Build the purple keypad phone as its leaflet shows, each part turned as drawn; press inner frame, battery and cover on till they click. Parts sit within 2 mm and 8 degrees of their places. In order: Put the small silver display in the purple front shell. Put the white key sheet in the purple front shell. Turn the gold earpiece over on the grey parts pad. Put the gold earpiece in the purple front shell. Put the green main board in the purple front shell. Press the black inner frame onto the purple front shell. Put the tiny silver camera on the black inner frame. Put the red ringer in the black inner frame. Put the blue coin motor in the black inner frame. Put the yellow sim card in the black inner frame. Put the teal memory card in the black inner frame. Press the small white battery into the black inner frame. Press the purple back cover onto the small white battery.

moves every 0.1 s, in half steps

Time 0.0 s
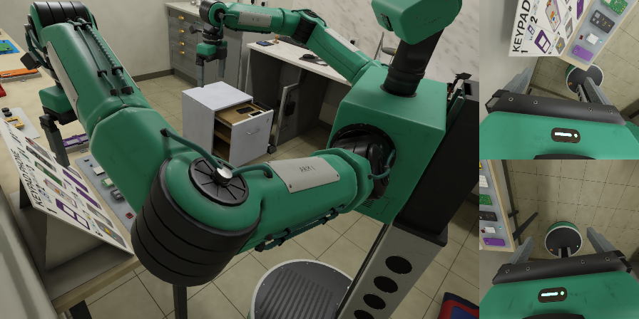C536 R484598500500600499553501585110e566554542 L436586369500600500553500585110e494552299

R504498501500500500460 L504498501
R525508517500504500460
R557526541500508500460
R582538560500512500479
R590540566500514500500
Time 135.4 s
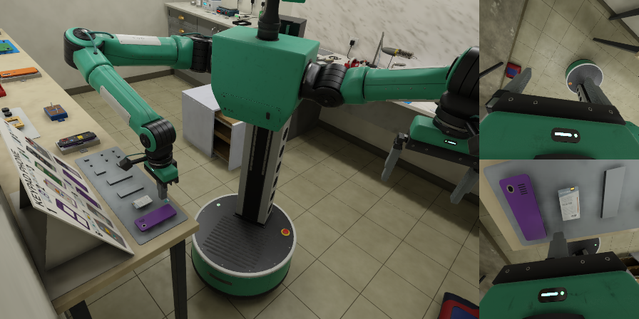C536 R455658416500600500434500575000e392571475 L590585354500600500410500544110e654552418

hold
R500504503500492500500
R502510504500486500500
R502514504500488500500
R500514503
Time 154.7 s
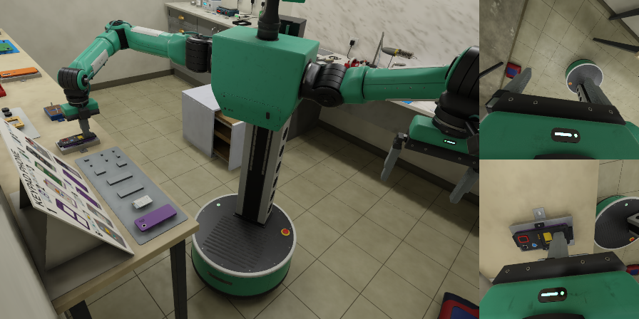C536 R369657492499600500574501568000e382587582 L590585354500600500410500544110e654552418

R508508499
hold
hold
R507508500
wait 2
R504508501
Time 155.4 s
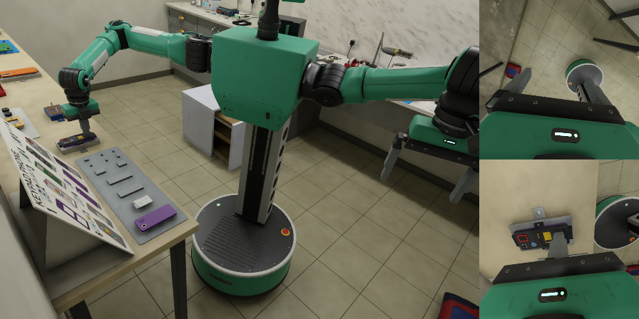C536 R370657492499600500574501568000e382587582 L590585354500600500410500544110e654552418

R502506501
R502504501
R502500501
R502496501
R502492501498500499524
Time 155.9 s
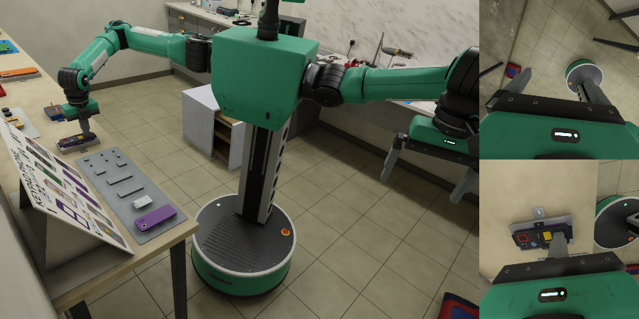C536 R370656492500600500573500568000e382587582 L590585354500600500410500544110e654552418

R502484501
R502480501
R502484501
R500490503
hold
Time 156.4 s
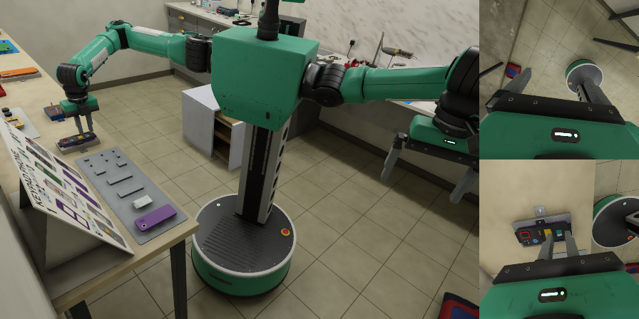C536 R370653492500600500574500568024e383587583 L590585354500600500410500544110e654552418

hold
hold
R501492498500484500516
R501486498500466500500
R500490497500452500500
R500496497500442500500
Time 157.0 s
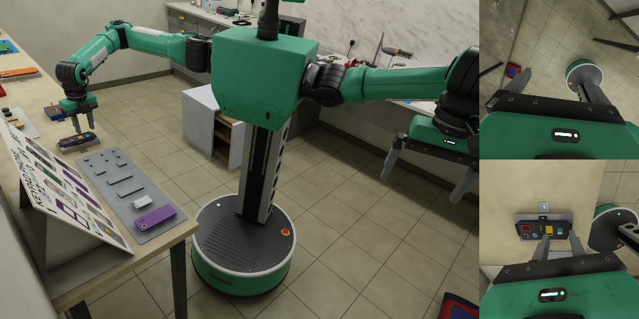C536 R370651491500600500558500582040e383586583 L590585354500600500410500544110e654552418

R501498496500438500500
R501498496500436500500
R498498496500436500500
R498500496500436500500
R499500494500438500500
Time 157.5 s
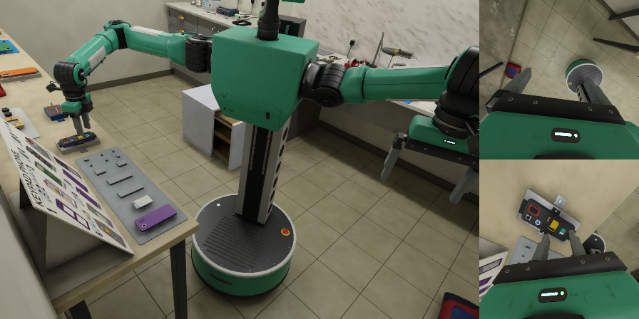C536 R369651490501600500503500600040e382586581 L590585354500600500410500544110e654552418

R499498494500438500500
R499498494500438500500
R501498496498438499500
R500498497498440499500
R498498499499446502500
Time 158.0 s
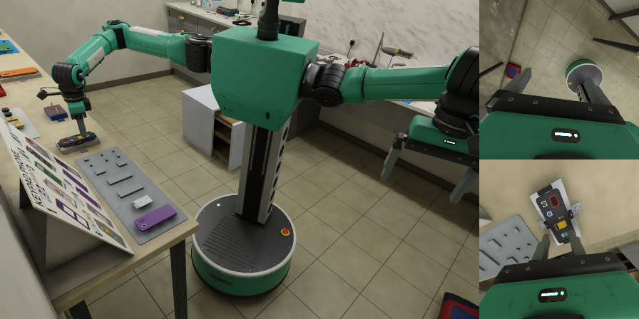C536 R369651488501600500449501586040e381586579 L590585354500600500410500544110e654552418

R501498498499462502500
R503498500500478500500
R502498501500490500500
hold
hold
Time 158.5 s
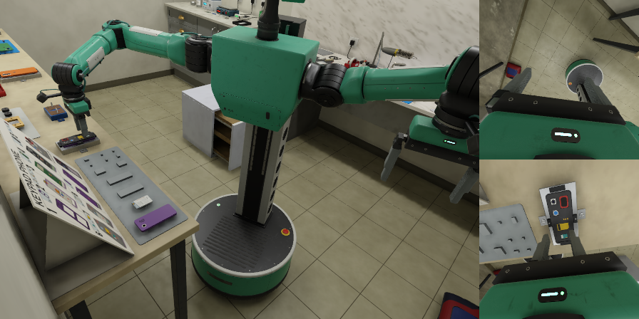C536 R369651488501600500433501574040e381586579 L590585354500600500410500544110e654552418

R501500508500502500460
R502502514
R502512517
R504522518
R502522514
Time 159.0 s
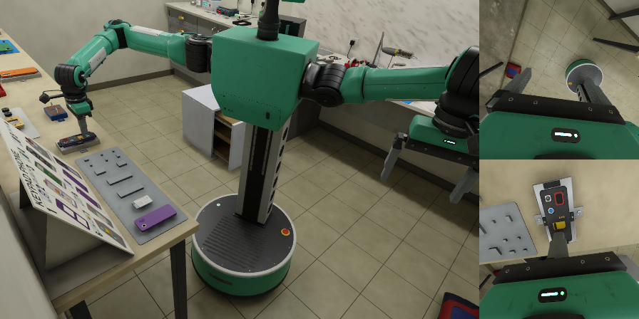C536 R369654491501600500433501574000e382586581 L590585354500600500410500544110e654552418

R501514508500502500500
R500508503
R502504501
R502504501
R502504501
